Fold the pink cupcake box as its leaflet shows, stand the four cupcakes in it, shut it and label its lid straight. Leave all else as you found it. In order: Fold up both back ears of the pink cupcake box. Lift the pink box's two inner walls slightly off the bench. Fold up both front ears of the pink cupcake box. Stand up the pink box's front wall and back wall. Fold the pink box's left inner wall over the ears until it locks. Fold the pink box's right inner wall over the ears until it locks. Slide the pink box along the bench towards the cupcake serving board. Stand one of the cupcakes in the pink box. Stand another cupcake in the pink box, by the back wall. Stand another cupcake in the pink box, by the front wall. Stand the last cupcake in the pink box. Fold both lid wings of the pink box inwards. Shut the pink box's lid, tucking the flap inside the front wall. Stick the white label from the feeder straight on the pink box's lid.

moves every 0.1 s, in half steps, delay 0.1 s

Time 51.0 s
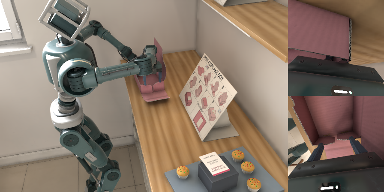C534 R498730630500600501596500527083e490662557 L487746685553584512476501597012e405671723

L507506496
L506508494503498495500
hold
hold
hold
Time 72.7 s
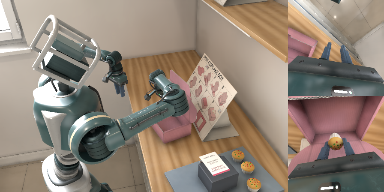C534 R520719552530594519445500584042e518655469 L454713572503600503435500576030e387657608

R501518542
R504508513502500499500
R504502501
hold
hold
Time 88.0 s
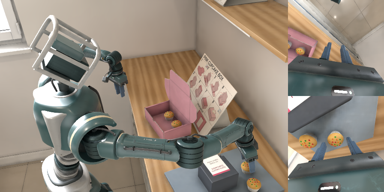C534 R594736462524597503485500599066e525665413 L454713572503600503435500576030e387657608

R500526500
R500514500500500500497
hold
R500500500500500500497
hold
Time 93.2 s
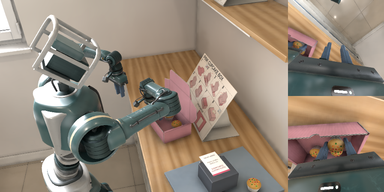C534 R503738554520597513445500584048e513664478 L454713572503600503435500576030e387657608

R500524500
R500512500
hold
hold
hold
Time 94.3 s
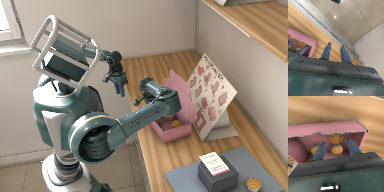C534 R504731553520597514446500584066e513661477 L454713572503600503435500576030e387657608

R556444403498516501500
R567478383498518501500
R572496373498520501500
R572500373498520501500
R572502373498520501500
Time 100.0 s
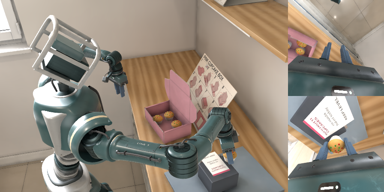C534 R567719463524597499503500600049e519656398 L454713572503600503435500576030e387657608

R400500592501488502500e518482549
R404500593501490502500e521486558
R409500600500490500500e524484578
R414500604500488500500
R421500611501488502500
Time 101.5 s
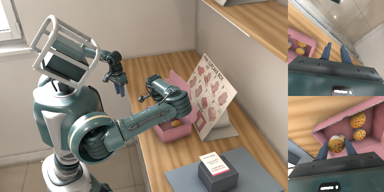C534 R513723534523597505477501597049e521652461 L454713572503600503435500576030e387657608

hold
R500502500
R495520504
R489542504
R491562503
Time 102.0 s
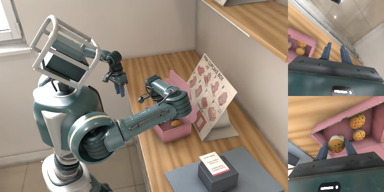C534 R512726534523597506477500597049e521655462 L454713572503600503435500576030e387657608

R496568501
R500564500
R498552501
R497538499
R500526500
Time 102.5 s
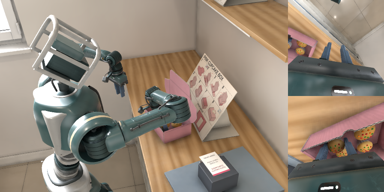C534 R511741534523597505477500597049e520663465 L454713572503600503435500576030e387657608

R502512499
hold
hold
hold
R500498500500500500517 L520490510496488501540
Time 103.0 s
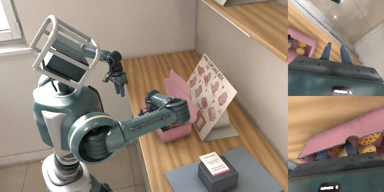C534 R511744534523597506477500597049e520664465 L454713572503600503435500576030e387657608

R500492500 L540480520494476502540
R500458500 L552474525492470503540
R502420499 L553474527491468503537
R508392493504506505500 L556470528490464501500
R517388482506514511500 L558470529490464501500e538480494
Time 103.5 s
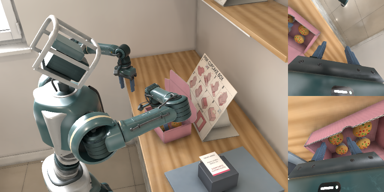C534 R511732534523597506478499597066e521659463 L465708578500600497419502559065e394655608

R536404463509528522500 L563468530490462501500e544480492
R548430448513540534500 L563468530491462503500
R556452439517548539500 L563470530491464503500
R556464439519550538500e514510396 L563470530492464501500
R558468441519550538500 L563470530492462501500
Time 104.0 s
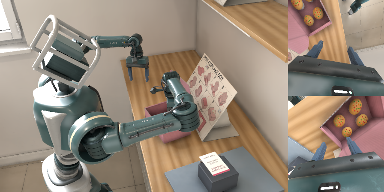C534 R524711521498599516516485597066e526653437 L483699587501599487403504525080e408650605

R560466440517548539500 L563470530490462501500
R560466440517548539500 L564474527491462503500
R559466443517548539500 L563478525491462503500
R558468451517548539500 L563484517490464501500
R554472461517548539500 L561492511490464501500
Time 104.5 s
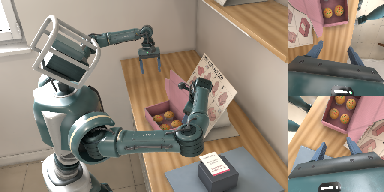C534 R539702506476589538562484577066e525659415 L500693593504598479401502490080e423649599

R548484486516548537500 L556504503492466501500
R540494512518548536500 L551512496492468503500
R527508544518546534500 L545518489494472502500
R520516559515542531500e507520521 L540520489494476500500
R511514545509526520500e507510521 L525514492496486499500
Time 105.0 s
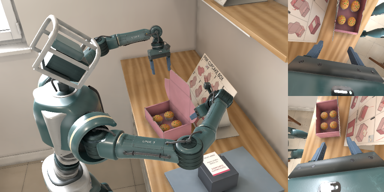C534 R548701509470574560589498546066e524664412 L512695592508596475406499465080e433650594

R504504518
hold
hold
hold
hold
hold
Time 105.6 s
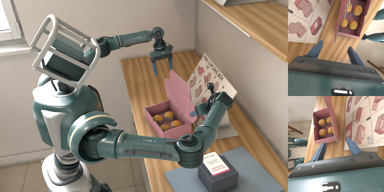C534 R549702513471571565592502539066e525665414 L514696592509596474408498461080e435651593

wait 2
R496514514501500497460 L507522489501498497460
R492530526501500496460 L512546479503498497460
R487538532501498497460 L510554480501500497460
R489534529502500499460 L508546487500500500460
R489526525500500500460 L505536490500500500460
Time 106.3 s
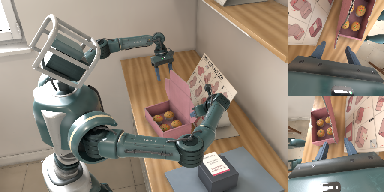C534 R548707517472571565592500540046e526667416 L515704588511596475408500461060e435654594

R491518518500500500463 L504526492500500500460
R497510509 L501514497500500500460
R497504503500502500500 L500506500500498500467
R495500497500516500500 L495500497500484500500
R491500497499532498500 L490500495500470500500
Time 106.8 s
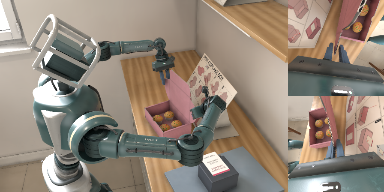C534 R546711521473570565592500538003e526668418 L516710587511596475409500459011e434657595

R486500496497544499500e491462459 L487498492499456498500e465486520
R484500495498550501500e489452466 L488498489499450498500e464480518
R482502496498552501500 L487498487500448500500
R483502499497552503500 L488498489500448500500
R484500501497548503500e495440510 L490498489500450500500
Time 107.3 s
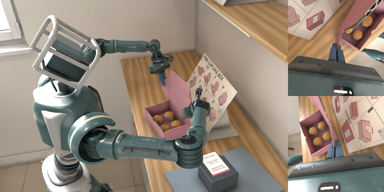C534 R542711520503570572600499497002e523658409 L513710584520596482433500426002e426653599

R484502503496544501500e497446522 L492500488500454500500
R484502503496544501500 L494500487499456498500
R484502503496546501500 L494500487499456498500
R485504507495554504500 L494498483500448500500
R484504514497568503500 L497500478500434500500
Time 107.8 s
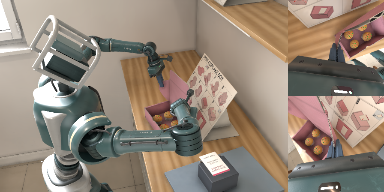C534 R538711521528570566592499462002e523651413 L511710581525596490464500407002e423650600

R480502517496576501500e516498604 L498500475499424498500
R479504520499580498500e508494632 L499502473500420494500
R477506520504580492500e497498644 L499504471502418487500
R478510511510558484500 L492510475505440477500
R480514503511532477500 L484514482510468472500
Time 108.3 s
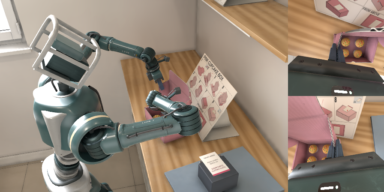C534 R533711525565567536548500412002e526652440 L510710574529595510530501405002e425643597

R479518494513512470500 L477518489512488466500
R480522492514504466500 L476524491515496463500
R480524492513502464500e490526552 L477526493517498463500e476516516
R482526491514502466500e480514566 L477528493517498463500e484526516
R485522492513502470500e475504565 L482526496513498468500e492534513
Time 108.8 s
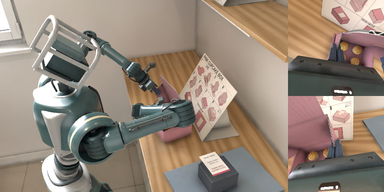C534 R527716525587536534536502407002e522659460 L504715570558577526543498410002e418645601

R488518496510500478500e473502559 L486522496511498475500
R495512497504500488500e485500532
L498506501501498497500
hold
R500502500501502502500
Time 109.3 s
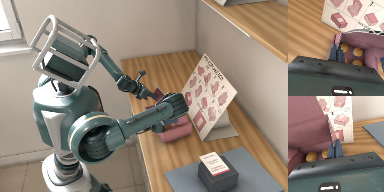C534 R525719524591520536536503407002e519659468 L502718569569565531543497410002e417650602

hold
hold
L501502502501500502540
L494496502501500504540
L472468503503508508540
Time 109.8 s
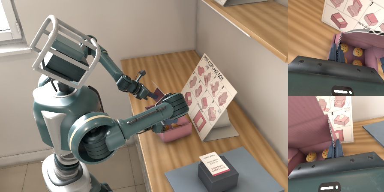C534 R525719524591520536536503407002e519659468 L502718569569565531543497410005e417650602

L453438509506518511533
L454428534511532520500e396450509
L472434556515544527500e398446498
L497432554518548528500e428440486
L516426535518550528500e472442478
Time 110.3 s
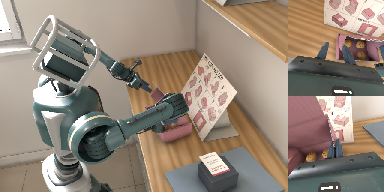C534 R525719524591520536536503407002e519659468 L493705576565572522522509403047e398640604

L532420515518554530500e510452478
L547418491519556532500e547460476
L556424465520558534500e578462468
L556444435520560534500e598464459
L553468413520562534500e608470450
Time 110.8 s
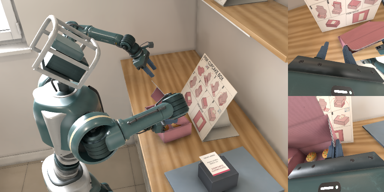C534 R525719524591520535536503407002e519659468 L504683576548588505465524410047e408626595

L548490398520560534500
L546500386521560533500
L544506384521558533500
L539516396518554530500
L531536422513540521500
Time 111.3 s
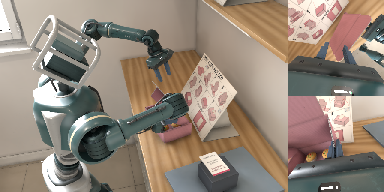C534 R525719524591520536536503407002e519659468 L516681549521598503418519447047e438624576

L517548450509526514500
L498538475
L483526487501504502500e496496501
L476520491
L476524491
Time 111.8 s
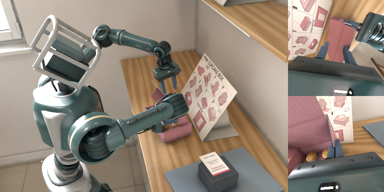C534 R525719524591520536536503407002e519660468 L517690538513599505408514462046e444626571

L479532492
L481542494
L489550497
L498550501
L508544506
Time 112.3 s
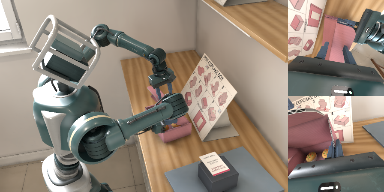C534 R525719524591519536536503407002e519660468 L512698537512599505408513462047e443628573

L515540508
L520536510
L522534510
L520532508
L515528508
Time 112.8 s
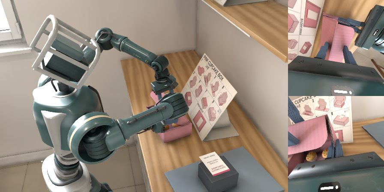C534 R525719524592520535535502406002e519659468 L515707538512599505408512462047e446633573

hold
L505510503
hold
hold
R497502499501498504526
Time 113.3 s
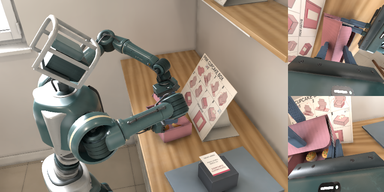C534 R525719524592520535535502406002e519660468 L516710538512599505408513462047e448634573

R492500496
R469496489e492492513
R448488477501500502500e488492521
R446482459495500510500e497488499 L501506502501500497500
R461480439490500522500e515476461 L500508500
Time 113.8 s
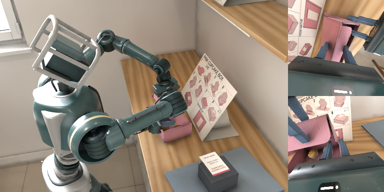C534 R519718521591521536536503407028e517658470 L516710538512599505408513462047e448635573

R503482419483500537500 L498512501501502497500
R541486406477500550500 L496518499503504495500
R560488400475500557500 L489526497508502485500
R560486400473502559500 L482530496511500475500
R561484412467506559500 L477538493514500466500e482464491
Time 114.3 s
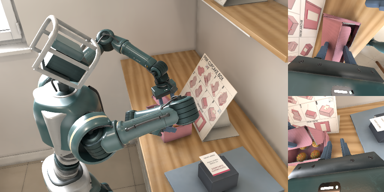C534 R523714497574561528535500407028e523643425 L515713538521597509409523465048e445632574

R567480427458510558500 L477542495516500459500e491462480
R569480448449514555500 L477544495516500459500e503484482
R568486463441516551500 L480544496513500464500e514516497
R566500476438516548500e518498585 L484536497508500479500e515528506
R563516479439516544500e525520606 L489526497503500495500
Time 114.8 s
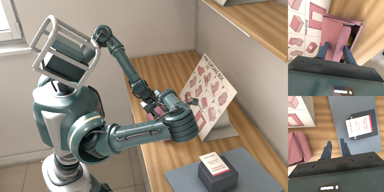C534 R539709483540591493530479407028e519636415 L509722536550584520421554470048e445629572

R548540480454512534500e521532588 L491520499495498516500
R530556482475506519500 L491514497487498536500
R515546487489502506500 L493508498482500546500
R506522494 L495508497479500551500
L494510496478500549500
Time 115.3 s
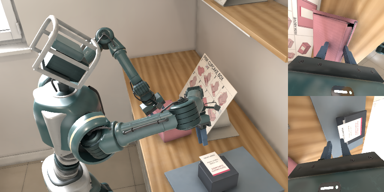C534 R550718478514590459531457415028e524643433 L507726535535592515414538467048e446632573

L494512496480500547500
L494516496484502535500
L497518497490502522500
L499520496496500512500
L499520498
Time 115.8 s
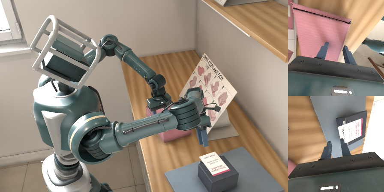C534 R550719478515590459530456415028e524643433 L505729535502600501407502464047e450642575

R500500500
L500506500
hold
hold
R502506493493500498500 L494460508500504500500
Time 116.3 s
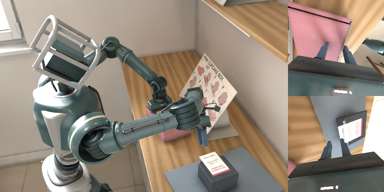C534 R550719478515590459530456415028e524643433 L505732534500600501407500464047e451644575

R506512485484498495500 L484422522500510500500
R504516482479496492500 L463422554500520500500e439456545
R504518482476498491500 L441454583498532501500e422472564
R508522479480500492500 L432474599498538501500
R509522476488500496500 L430484601501540502500
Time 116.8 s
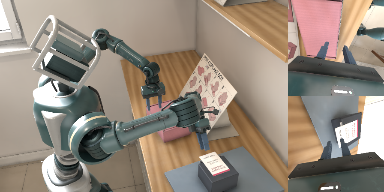C534 R551723474520581445529442424028e524645438 L496718547500600500402500481047e439636584

R512520466495500497500e507518483 L429486604503540501500
R513516462e508522466 L428486602502540499500
R510498472e504512469 L428486602500538500500
R504478486 L432488599501536502500
R504470492 L436488593501534502500
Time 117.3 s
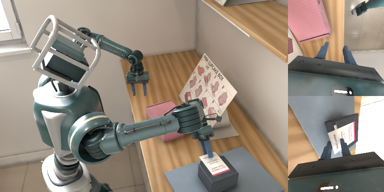C534 R554724466521579443527439426028e525648433 L476714577501600500402501519047e407640602

R504476492 L444490580503532501500e423516517
R504486494 L453492568503528501500
L462492557501522502500
L478496535501512502500
R500502500
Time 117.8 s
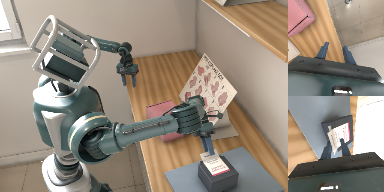C534 R554721465521579443527439426028e525646431 L465712593500600500409500540047e391644605

hold
hold
R500500500500500500472
hold
hold
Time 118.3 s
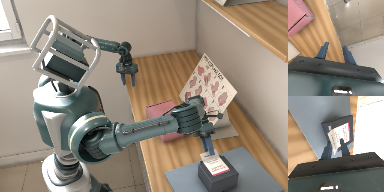C534 R554721465522579443527439426022e525646431 L465712593500600500409499541047e391644605

hold
hold
hold
R500496500
R501484502
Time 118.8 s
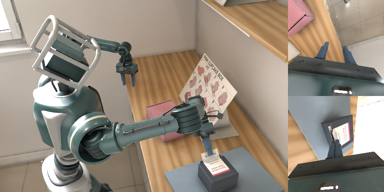C534 R554721465521579443527439426000e525646431 L465712593500600500409499541047e391644605

R500468500
R504452492
R506440481
R510420472498498501500
R508408479498492501500
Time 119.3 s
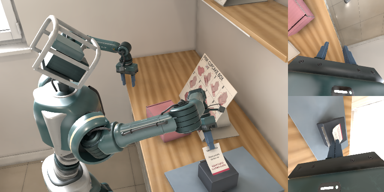C534 R555709463522579443528439426000e523642427 L465712593500600500409499541047e391644605

R489424529500470500500e482456497
R465456585500446500500
R451484619500434500500
R448496629500432500500
R446502630501432502500
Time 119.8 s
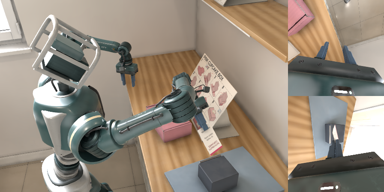C534 R549696479542579455554438442000e520633429 L465712593500600500409499541047e391644605

R444504630501432502500e489488573
R443506633500432500500e486490572
R443508633502432499500e485496570
R442512631503434501500e486504566
R440514631501432502500e486510566
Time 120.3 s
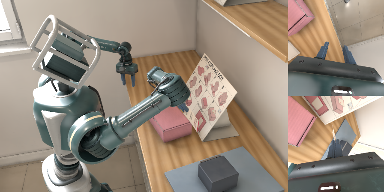C534 R532697517561579491578438489000e516631452 L465712593500600500409499541047e391644605

R444514624501436502500e486512559
R447516614503442501500
R457522592503452501500
R468528568502464499500
R485520537502480499500
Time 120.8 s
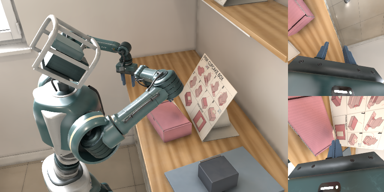C534 R519702543558579520574438526000e513635466 L465712593500600500409499541047e391644605

hold
hold
R502500499
hold
hold
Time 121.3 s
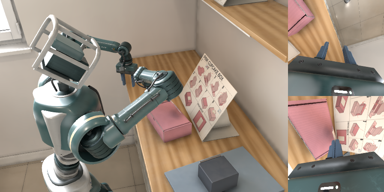C534 R519703545558579522573438528000e513636466 L465712593500600500409499541047e391644605

R500514500
R497528499
R485534494
R473532490
R468534487
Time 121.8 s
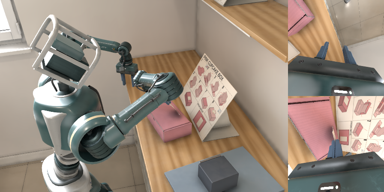C534 R516710544557579522573438528000e513638468 L465712593500600500409499541047e391644605

R471538489
R475542489
R478546490
R484542495
R491540497
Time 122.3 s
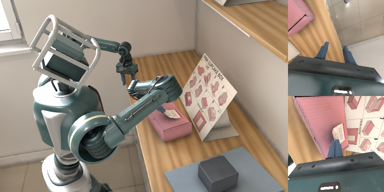C534 R510721541558579522573438528000e513644472 L465712593500600500409499541047e391644605

R497530499
R500520500
R500510500e497498503
hold
hold
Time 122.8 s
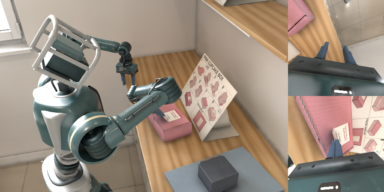C534 R509725541558578522573438528000e512645474 L464712593500600500409499541047e391644605

hold
R500502500501500502528
hold
hold
hold
hold
